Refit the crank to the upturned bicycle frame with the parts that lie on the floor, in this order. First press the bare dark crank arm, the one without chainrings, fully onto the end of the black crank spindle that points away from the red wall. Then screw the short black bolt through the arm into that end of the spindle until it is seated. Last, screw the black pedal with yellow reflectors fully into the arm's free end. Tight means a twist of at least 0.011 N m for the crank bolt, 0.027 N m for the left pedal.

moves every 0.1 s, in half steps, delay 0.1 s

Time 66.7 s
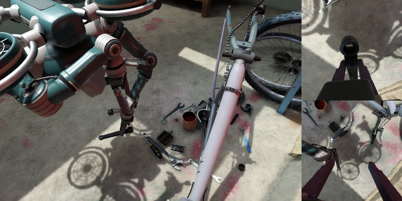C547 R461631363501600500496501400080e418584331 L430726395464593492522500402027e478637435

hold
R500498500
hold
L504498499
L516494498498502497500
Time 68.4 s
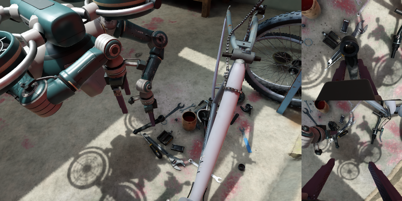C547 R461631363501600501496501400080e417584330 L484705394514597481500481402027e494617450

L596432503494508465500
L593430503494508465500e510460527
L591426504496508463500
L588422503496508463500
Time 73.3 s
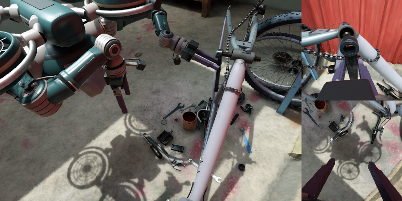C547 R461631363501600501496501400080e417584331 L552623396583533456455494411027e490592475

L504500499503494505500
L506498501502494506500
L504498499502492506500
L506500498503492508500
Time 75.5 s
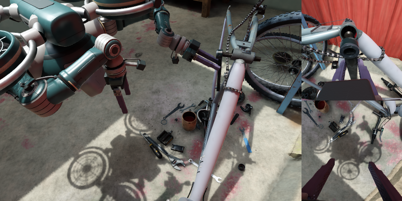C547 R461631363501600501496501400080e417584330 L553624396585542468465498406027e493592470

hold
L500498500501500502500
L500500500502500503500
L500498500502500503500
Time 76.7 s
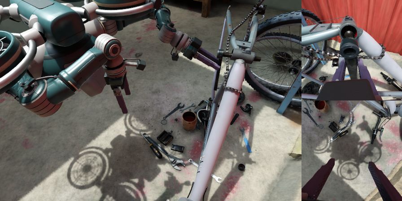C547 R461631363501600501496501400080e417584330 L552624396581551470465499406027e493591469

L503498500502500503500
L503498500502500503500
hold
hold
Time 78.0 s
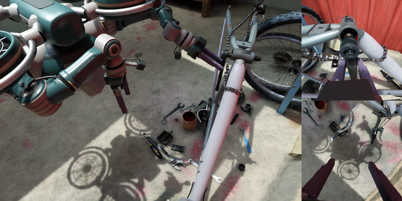C547 R461631364501600501496501400080e417584331 L555624396578555471466499406027e495590466

hold
L510500497
L504500499
L501500502
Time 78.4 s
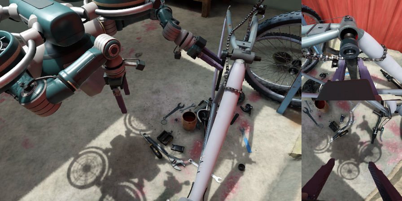C547 R461631363501600501496501400080e417584330 L555624396578555471466499406027e495591467

L498500501
L497500502
hold
L498500501
hold
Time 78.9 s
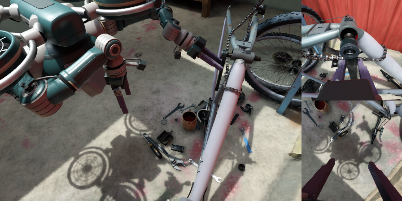C547 R461631363501600501496501400080e417584330 L555624396578555471466499406027e494591467

hold
hold
L501500502500500500523
hold
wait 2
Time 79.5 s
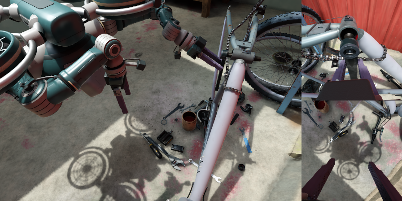C547 R461631363501600501496501400080e417584330 L555624396578555471466499406037e494591467

hold
hold
L496498501
L490494503
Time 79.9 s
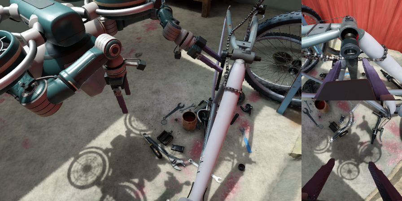C547 R461631363501600501496501400080e417584330 L555624396578555471466499406050e494591467

L480486507
L469478512
L462474515
L459472515
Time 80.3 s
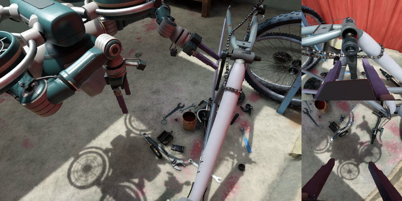C547 R461631363501600501496501400080e417584330 L549620398578555471466499406050e493590470

L465474513
L476484507
L488490504
L494496502
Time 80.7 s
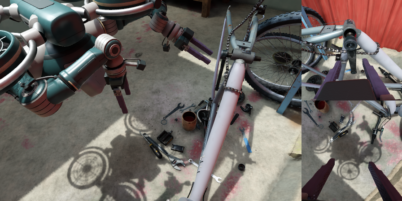C547 R461631363501600501496501400080e417584330 L543616400578555471466499406050e491589473

hold
hold
hold
L500514500502500503500
L500532500503500508500
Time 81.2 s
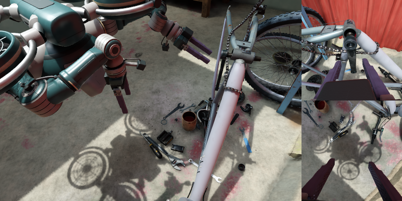C547 R461631363501600501496501400080e417584330 L543617400578556471466499406050e491589472

L497558502504500512500
L493582505506502515500
L491600509510502520500
L489610513511500522500
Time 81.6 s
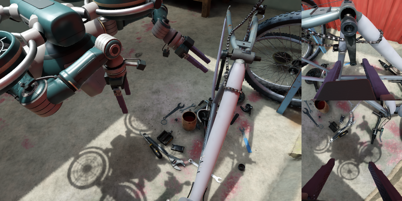C547 R461631363501600501496501400080e417584330 L542633401571565474466500406050e492591472

L486612518509498523500
L483610522509498523492
L483610527509498523500
L482608530508500521482
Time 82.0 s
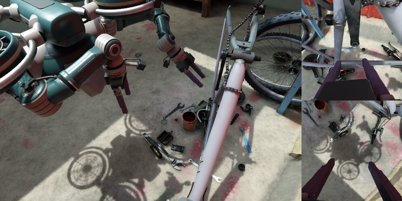C547 R461631363501600501496501400080e417584331 L539656406560578480467501406050e492595470

L481608536508498521500
L481602538508498519489e505514489
L479602539508498519500e505514489
L480600541506498518500e504520488
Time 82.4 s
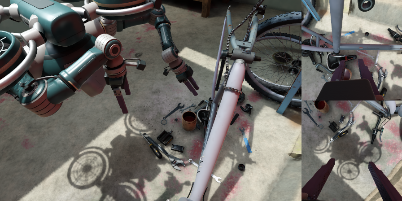C547 R461631363501600501496501400080e417584331 L535678413548586485468502405030e493598468

L477602543506496518500e502526486
L475598547504496517500e501526487
L470596548503498515500e501530484
L469594549503498515500
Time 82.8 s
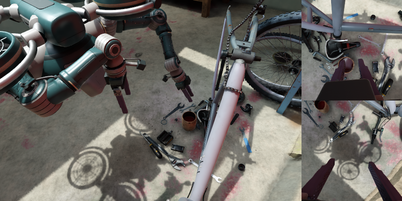C547 R461631363501600501496501400080e417584331 L530700423538592489470501405030e494604465

L464592550503496515500
L458590552502496513500
L453586551504496512500
L448582554504496512500
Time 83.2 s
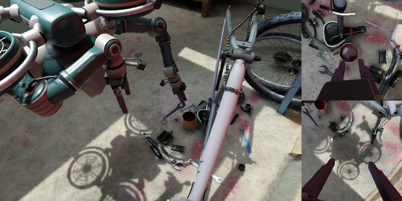C547 R461631363501600501496501400080e417584331 L522719434529595492472500404030e492613462

L448572552503496510500
L450560548501498509500
L464542536502498506500
L476528525501498504500
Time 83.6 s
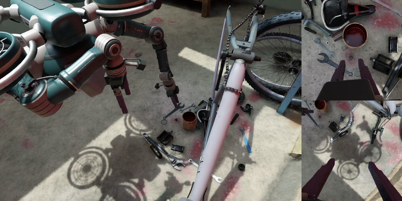C547 R461631363501600501496501400080e417584331 L512732443523597494474500403030e488621462

L490512510
L497502502
hold
L501500502
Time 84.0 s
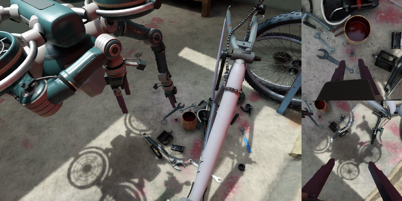C547 R461631363501600501496501400080e417584331 L510734445522597494475499403030e487622462

hold
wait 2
R500508500e500508500 L500508500e503506493
R500522500e500522500 L500522500e503520493
R500538500e500536500 L500538500e500538497
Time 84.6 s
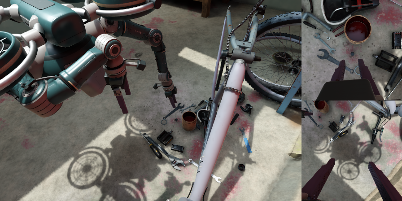C547 R461632363501600501496501400080e417586331 L510735445522597494475499403030e487624461

R500550500e500546500 L499550498e498550497
R500554500e499550498 L499554498e495554493
R500548500e499546498 L500548500e497548495
R500540500e500540500 L500540500e500540500
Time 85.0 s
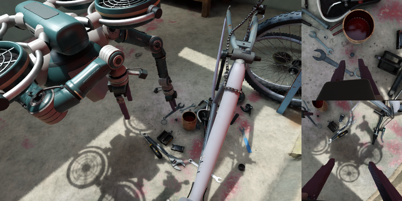C547 R461642363501600501496501400080e417596330 L510745445522597494475499403030e486635460

R500538500e500540500 L500538500e501540502
R500538500e500540500 L501538502e501540502
R500540500e500540500 L501540502e501540502
R500542500e500540500 L500542500e500542500
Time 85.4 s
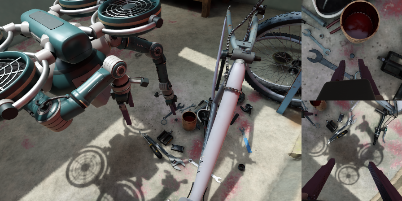C547 R461651363501600501496501400080e417604330 L510753445522597494475499403030e486643460

R500538500e500540500 L500540500e501540502
R500528500e501534502 L500528500e506530508
L500512500e506514508
Le502502503
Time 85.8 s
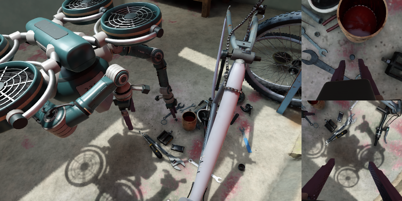C547 R461658363501600500496501400080e418611331 L510761445522597494475499403030e487649461

hold
hold
hold
L499508498
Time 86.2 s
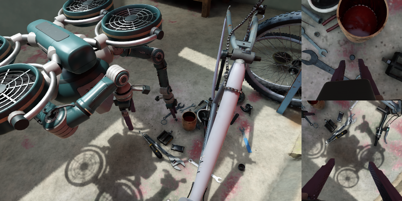C547 R461657363501600501496501400080e418611331 L510760445522597494475499403030e487649461

L499518498
L500530497
L503538498
L503538498
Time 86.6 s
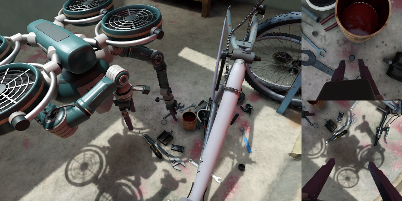C547 R461658363501600501496501400080e418611331 L511765445522597494475499403030e485654457

L505532497
L506522498
L506512498
hold
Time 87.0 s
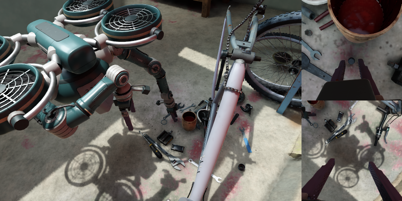C547 R461658363501600501496501400080e418611331 L511771444522597493475499403030e482660450

L502502499
hold
L500500500500500500470
hold
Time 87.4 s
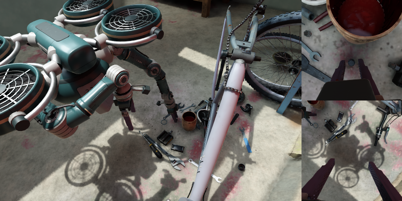C547 R461658363501600501496501400080e418611331 L512771444522597494475499403030e481660450

hold
hold
hold
hold
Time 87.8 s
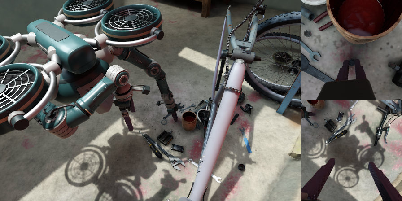C547 R461658363501600501496501400080e418611331 L512771444522597494475499403013e482660450

hold
hold
L498496501
L498490501
R500500500 L498478501
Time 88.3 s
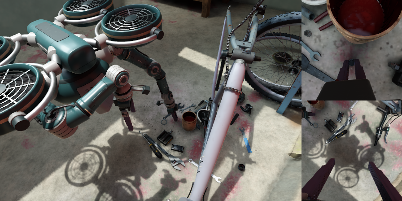C547 R461658363501600501496501400080e418611331 L512770444522597494475499403013e482659451

L498466501501500502500
L496450501
L492438499500500500500
L488434496
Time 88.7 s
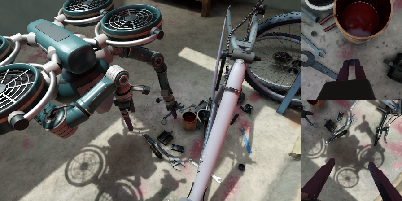C547 R461658363501600501496501400080e417611331 L511760444522597494475500403013e487649461

L484440499
L487456499
L492472499
L496488498
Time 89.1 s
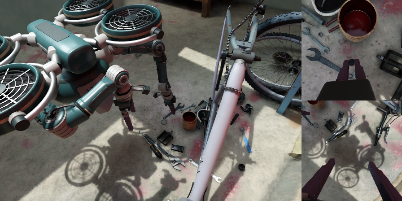C547 R461658363501600501496501400080e417611331 L508750444522597494475500403013e489641467

L499496498
hold
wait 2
R500494500e500494500 L500496500e498496501
R500486500e500486500 L500486500e498486501
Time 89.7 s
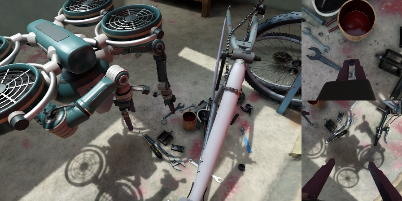C547 R461657363501600501496501400080e417611331 L508750444522597494475500403013e489640468

R500474500e500474500 L498474501e500474500
R500464500e500464500 L500464500e500462500
R500454500e500456500 L500454500e501454502
R500446500e501452502 L500446500e502448506
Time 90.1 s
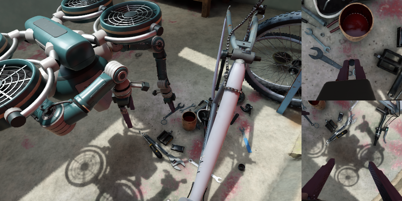C547 R461651363501600501496501400080e417603331 L508743444522597494475500403013e489632468

R500452500e501454502 L500450500e501452504
R502456499e500456500 L501456502e498456501
R502456499e500456500 L501458502e500456500
R500458500e500458500 L500460500e500458500
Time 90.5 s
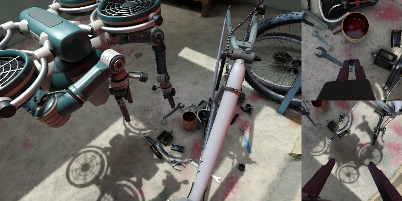C547 R461641363501600501496501400080e418594331 L508733444522597494475500403013e489623469

R500458500e500458500 L499458498e500458500
R500460500e500460500 L500460500e499458498
R500460500e500458500 L500458500e499458498
R500454500e500454500 L500452500e500452500
